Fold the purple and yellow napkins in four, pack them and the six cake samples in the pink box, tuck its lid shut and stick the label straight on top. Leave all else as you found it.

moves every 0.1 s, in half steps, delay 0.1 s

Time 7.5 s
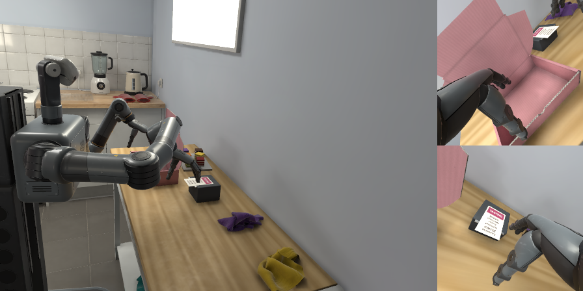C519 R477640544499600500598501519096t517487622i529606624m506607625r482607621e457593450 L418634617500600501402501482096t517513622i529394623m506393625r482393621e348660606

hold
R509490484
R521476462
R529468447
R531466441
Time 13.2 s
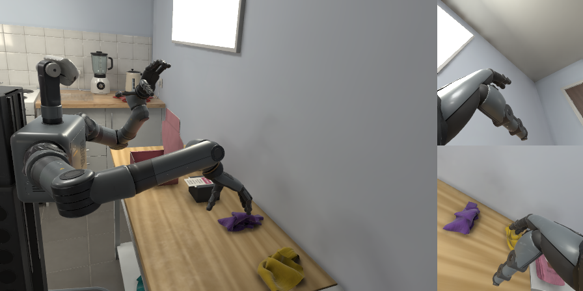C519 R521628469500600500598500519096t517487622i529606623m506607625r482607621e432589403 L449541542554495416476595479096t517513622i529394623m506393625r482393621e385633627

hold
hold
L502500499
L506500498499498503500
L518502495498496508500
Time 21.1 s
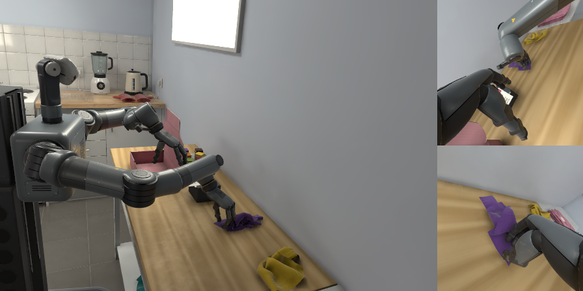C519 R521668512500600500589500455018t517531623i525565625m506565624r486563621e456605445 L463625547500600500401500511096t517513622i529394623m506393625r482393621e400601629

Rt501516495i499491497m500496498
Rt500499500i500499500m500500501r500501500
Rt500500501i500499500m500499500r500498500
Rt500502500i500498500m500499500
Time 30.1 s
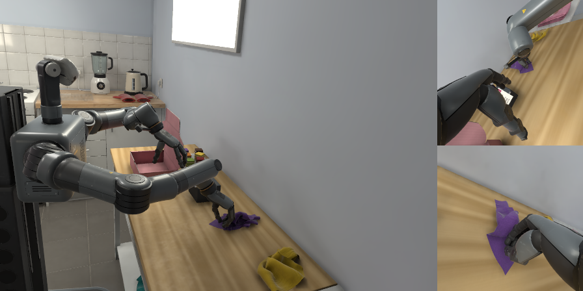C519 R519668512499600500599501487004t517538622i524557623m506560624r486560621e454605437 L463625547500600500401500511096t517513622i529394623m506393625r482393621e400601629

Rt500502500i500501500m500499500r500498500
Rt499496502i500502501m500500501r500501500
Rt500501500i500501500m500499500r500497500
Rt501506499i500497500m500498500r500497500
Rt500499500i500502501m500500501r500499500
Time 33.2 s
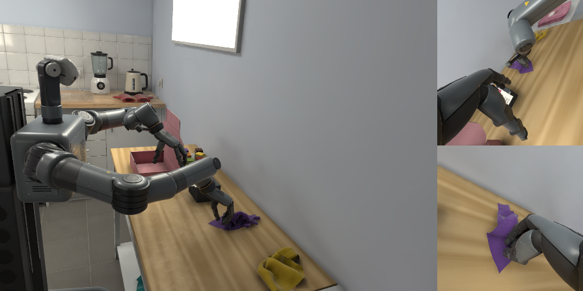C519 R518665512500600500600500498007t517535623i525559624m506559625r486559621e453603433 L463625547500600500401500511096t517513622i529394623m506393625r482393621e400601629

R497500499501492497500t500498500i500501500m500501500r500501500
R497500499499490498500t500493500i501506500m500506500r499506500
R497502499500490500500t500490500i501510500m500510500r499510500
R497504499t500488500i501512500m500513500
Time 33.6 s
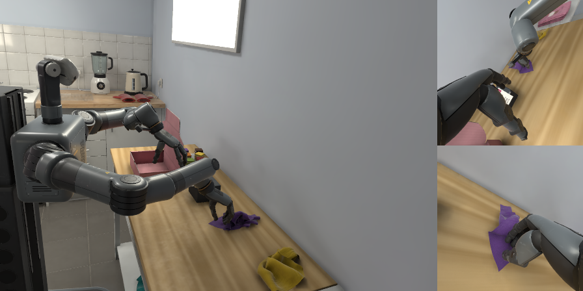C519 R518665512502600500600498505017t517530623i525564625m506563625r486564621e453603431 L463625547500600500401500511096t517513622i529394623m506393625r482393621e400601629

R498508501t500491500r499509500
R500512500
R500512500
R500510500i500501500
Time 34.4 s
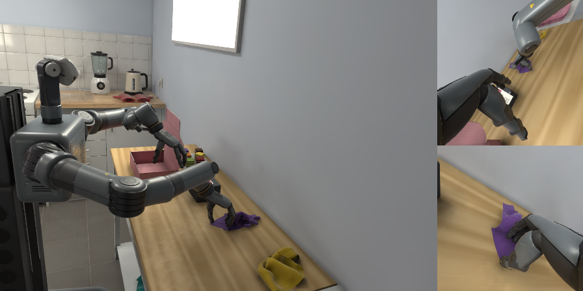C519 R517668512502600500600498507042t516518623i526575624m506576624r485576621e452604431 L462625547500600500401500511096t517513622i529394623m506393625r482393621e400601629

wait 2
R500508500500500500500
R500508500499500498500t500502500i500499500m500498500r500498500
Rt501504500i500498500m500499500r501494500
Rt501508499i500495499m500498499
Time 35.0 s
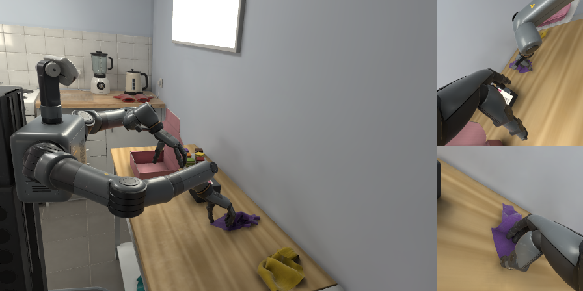C519 R517668512504600500600496507041t516518623i526575625m506575625r485575621e452604431 L462625547500600500401500511096t517513622i529394623m506393625r482393621e400601629

Rt501511498i499493499m500497499r500495500
Rt501510499r500497500
Rt501510498i499493499m500496500
Rt500508499i499493499m500496500r500497500
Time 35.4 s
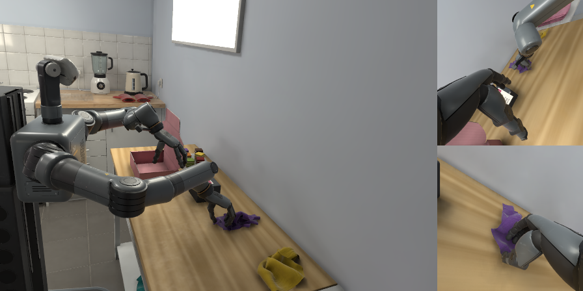C519 R518668512504600500600496507026t518528622i526570624m506573624r485569621e452604431 L463625547500600500401500511096t517513622i529394623m506393625r482393621e400601629

Rt500508498i499493499m500495500r500497500
Rt500506499i500494499m500496500r500496500
Rm500496500r500496500
Ri500496500r500496500
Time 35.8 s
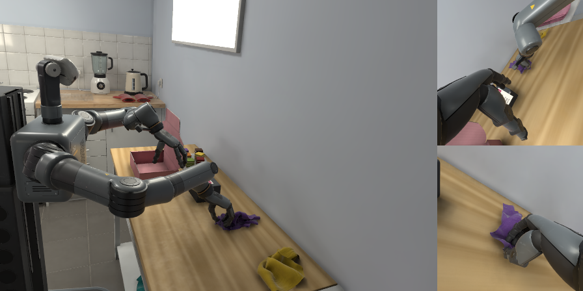C519 R518668512504600500600496507011t518537620i525562623m506567624r486565621e452604431 L463625547500600500401500511096t517513622i529394623m506393625r482393621e400601629

Rt500502500m500497500r500497500
Rt500500501r500497500
Rt500498501r500497500
Rt499496502i500501501
Rt499496502m500500501r500498500
Rt499496501
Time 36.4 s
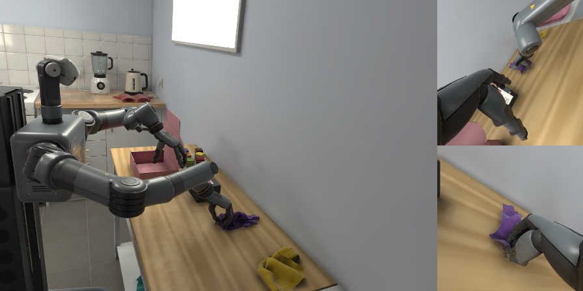C519 R518668512503600500600497507010t517536622i525560623m506564623r486560621e452604431 L463625547500600500401500511096t517513622i529394623m506393625r482393621e400601629

Rr500498500
Rt500497501m500499500r500498500
hold
Rt500502500i500499500m500498500
Rt500505499i500497500
Rt501511496i499493498m500496498
Rt502519493i499489497m500494498r500499500
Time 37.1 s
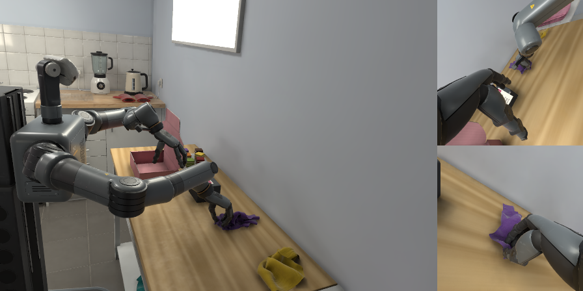C519 R517668512503600500600497507009t517536623i525560624m506562624r487557621e452604431 L462625547500600500401500511096t517513622i529394623m506393625r482393621e400601629

Rt503523490i499486495m500492497
Rt503520491i499487495
R499502498t504519490i499486494m500495498r500498500
R500498500t504520491i499485494m500495499r500497500
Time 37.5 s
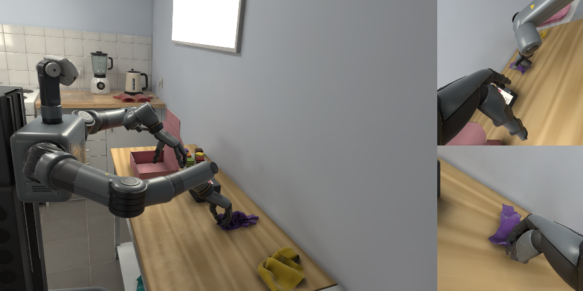C519 R517668512503600500600497507000t516545620i524557623m506557622r487557621e452604431 L462625547500600500401500511096t517513622i529394623m506393625r482393621e400601629

R500494500
R500486500t504520490i499484493m500494498
R500478500t504520490i499483493m500493498r500498500
R500472500
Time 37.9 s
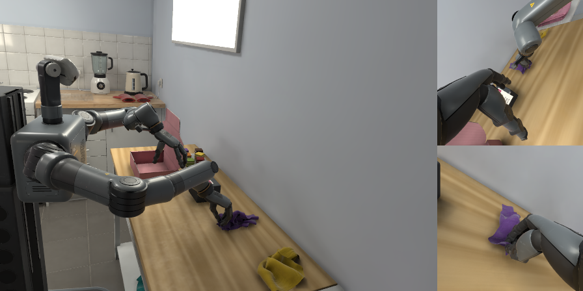C519 R517667512503600500600497507000t516545620i524557624m506557623r487554621e452604431 L463625547500600500401500511096t517513622i529394623m506393625r482393621e400601629

R500468500
R500460500t504521489i499482493m500493497r500499500
R500452500
R497446499
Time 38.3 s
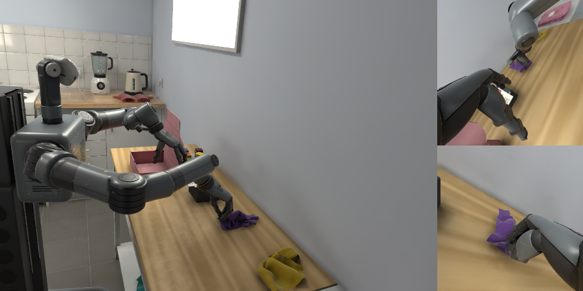C519 R518660512503600500600497507000t516545620i524556624m506556623r487552621e452601430 L463625547500600500401500511096t517513622i529394623m506393625r482393621e400601629

R497456499t504522489m500492497r500499500
R500478500i499482492
hold
Rt505523489
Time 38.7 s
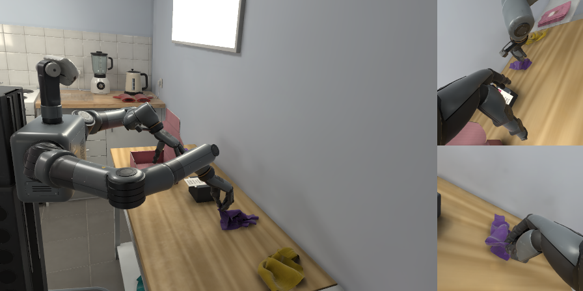C519 R517651512503600500600497507000t516545621i524556624m506556624r487551621e452597430 L463625547500600500401500511096t517513622i529394623m506393625r482393621e400601629

hold
R501488497
R503464491501502497500i498481492r500499500
R506446487501504497500m500491496e496488491
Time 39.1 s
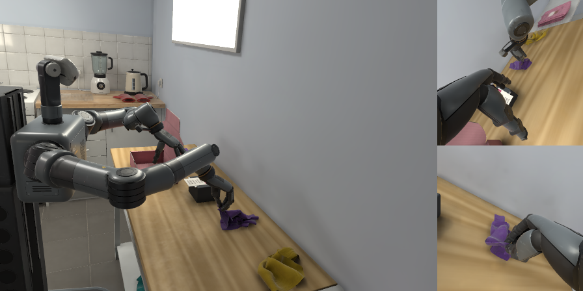C519 R518650512503600500600497507000t516545621i524556625m506556624r487551621e452597429 L463625547500600500401500511096t517513622i529394623m506393625r482393621e400601629

R504442485501504497500t505523488e497488492
R506446484501504497500e494478492
R507444486499506496500t505524488e497478495
R507442486499506496500e496480493
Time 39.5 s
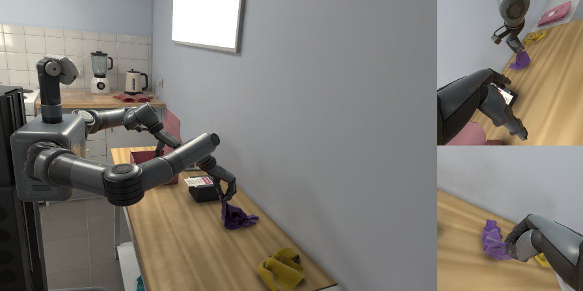C519 R519639509506600500600494504000t516545621i524556625m506556624r487550621e451593427 L463626547500600500401500511096t517513622i529394623m506393625r482393621e400601629

R507444486501504497500i498481491e495474496
R504446485501504497500e495478496
R506442487499504496500
R501444480499504496500
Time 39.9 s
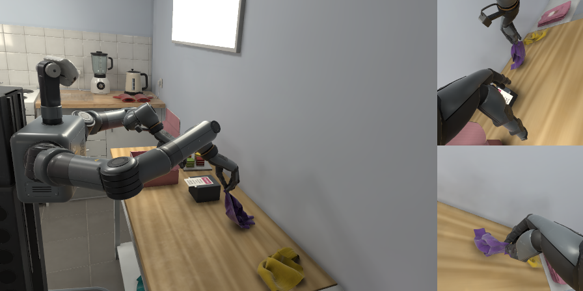C519 R520626506508600500600492501000t516545621i524556625m506556624r487550621e450588426 L463626547500600500401500511096t517513622i529394623m506393625r482393621e400602629

R491450468499506496500
R486450461501504494500
R484450458499504496500
R484450458501504497500
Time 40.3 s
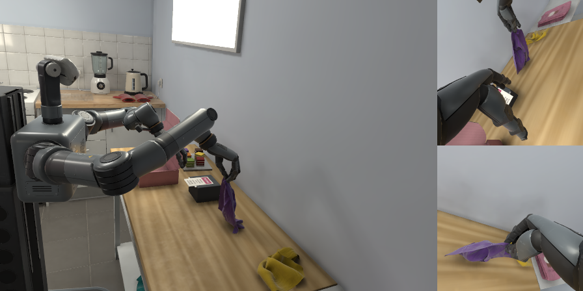C519 R520615500512599500599488497000t516545621i524556625m506556624r487550621e447584422 L463625547500600500401500511096t517513622i529394623m506393625r482393621e400601629

R485452459501504497500
R484452458499504496500
R484452458499504496500
R484450458499506496500
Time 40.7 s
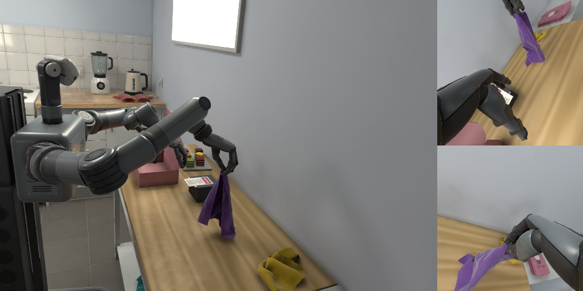C519 R516604490515599499599485494000t516545621i524556625m506556624r487550621e441580415 L463625547500600500401500511096t517513622i529394623m506393625r482393621e400601629

R485450459499506496500
R483452461
R482452459498504497500
R488462467
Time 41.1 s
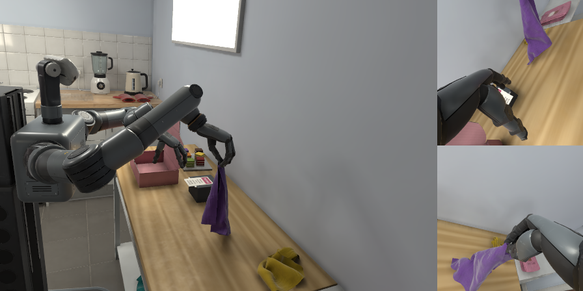C519 R513593481518598499598482491000t516545621i524556625m506556624r487550621e436576410 L463625547500600500401500511096t517513622i529394623m506393625r482393621e400601629

R494480484
hold
hold
R501502502502500499500
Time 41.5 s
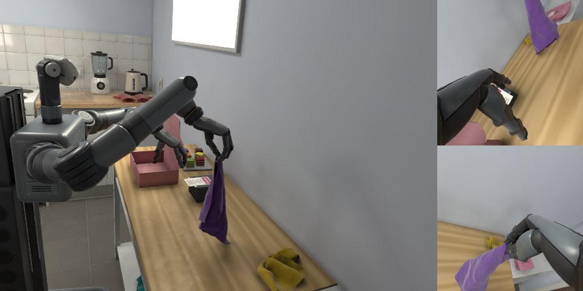C519 R511588477520598498597480490000t516545621i524556625m506556624r487550621e433575408 L463625547500600500401500511096t517513622i529394623m506393625r482393621e400601629

hold
hold
hold
hold
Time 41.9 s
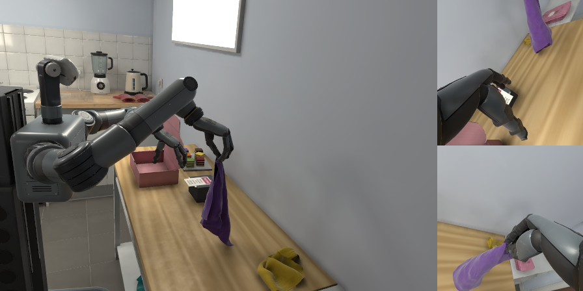C519 R511588477520598498597480490000t516545621i524556625m506556624r487550621e433575408 L463625547500600500401500511096t517513622i529394623m506393625r482393621e400601629

hold
hold
hold
hold
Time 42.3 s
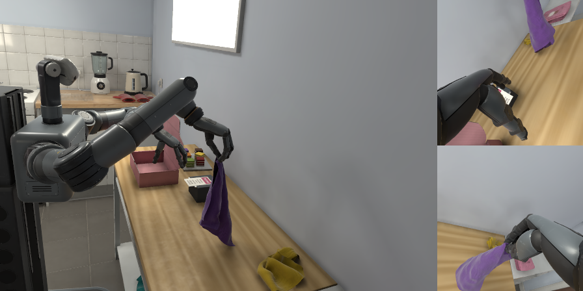C519 R511588477520598498597480490000t516545621i524556625m506556624r487550621e433575408 L463625547500600500401500511096t517513622i529394623m506393625r482393621e400601629

hold
hold
hold
hold
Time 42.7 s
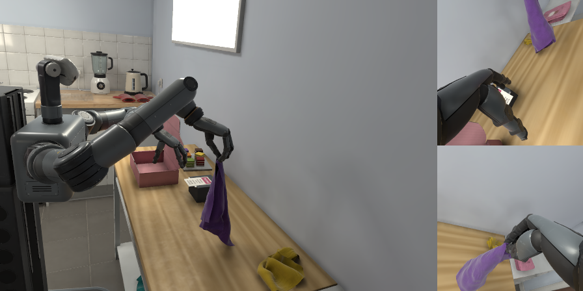C519 R511588477520598498597480490000t516545621i524556625m506556624r487550621e433575408 L463625547500600500401500511096t517513622i529394623m506393625r482393621e400601629

hold
hold
hold
hold
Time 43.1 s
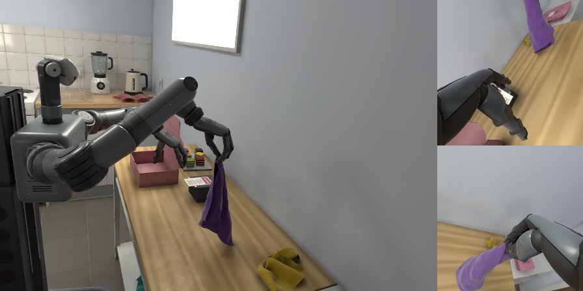C519 R511588477520598498597480490000t516545621i524556625m506556624r487550621e433575408 L463625547500600500401500511096t517513622i529394623m506393625r482393621e400601629

hold
hold
hold
hold
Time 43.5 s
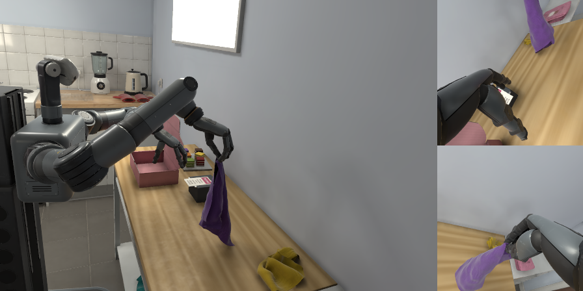C519 R511588477520598498597480490000t516545621i524556625m506556624r487550621e433575408 L463625547500600500401500511096t517513622i529394623m506393625r482393621e400601629

hold
hold
hold
hold
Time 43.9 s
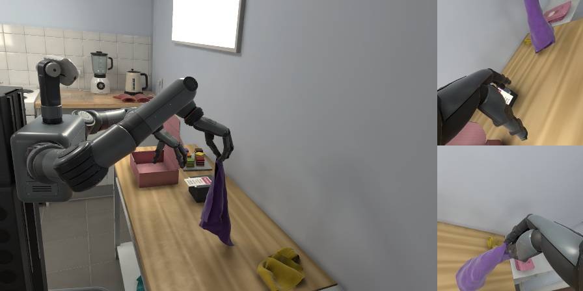C519 R511588477520598498597480490000t516545621i524556625m506556624r487550621e433575408 L463625547500600500401500511096t517513622i529394623m506393625r482393621e400601629

hold
hold
hold
hold
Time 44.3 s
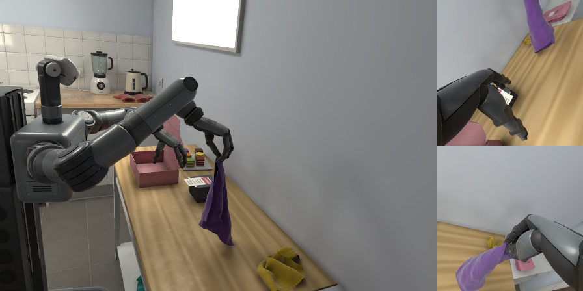C519 R511588477520598498597480490000t516545621i524556625m506556624r487550621e433575408 L463625547500600500401500511096t517513622i529394623m506393625r482393621e400601629

hold
hold
hold
hold
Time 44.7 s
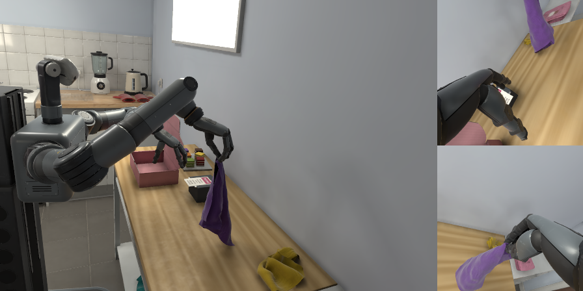C519 R511588477520598498597480490000t516545621i524556625m506556624r487550621e433575408 L463625547500600500401500511096t517513622i529394623m506393625r482393621e400601629

hold
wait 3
R500498500500502500500 L499500498m500501500r500501500
R501496497503512498500 L499502488501502497500t500497501i500501501e513530491
R498496494507520496500 L500502478498502494500t500493502i500504501m500502500r500503500e526564478
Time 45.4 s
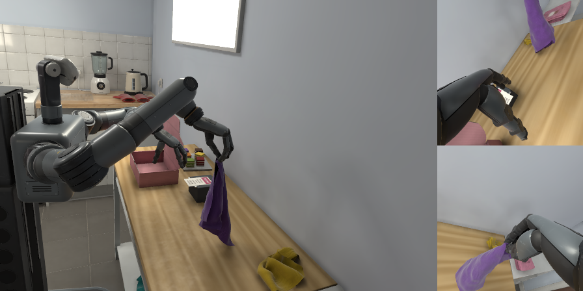C519 R511588477520598498597480489000t516545621i524556625m506556624r487550621e433575408 L463625547500600500401500511096t517513622i529394623m506393625r482393621e400601629

R498496494509524496500 L499502474498502494500t500499500i500501500m500501500e531578470
R500494493509526496500 L498502475498502494500t500493501i500504501m500504500r500503500e527570465
R500494493509524496500 L499502477498502494500t500501500i500501501e521556470
R500494493508524494500 L499502477498502494500t500499501i500503501r500502500e519544471
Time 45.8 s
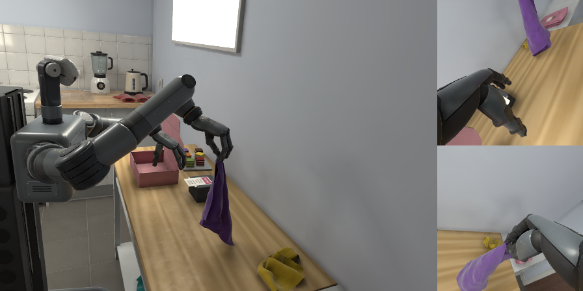C519 R511587476523597501593478471000t516545621i524556625m506556624r487550621e434574409 L463626541504600499401504513096t517508623i529397624m506395625r482396621e406616623

R500494493508524494500 L499502474498502494500m500502500r500502500e517536472
R501494494508524494500 L499504474498502494500t500498500i500503500m500503500r500503500e513528477
R501496494509524496500 L499504474500502493500t500496501i500501500m500501500e513518479
R500496493509526496500 L497502473500502493500t500491502i500503501m500502501r500503500e513512484
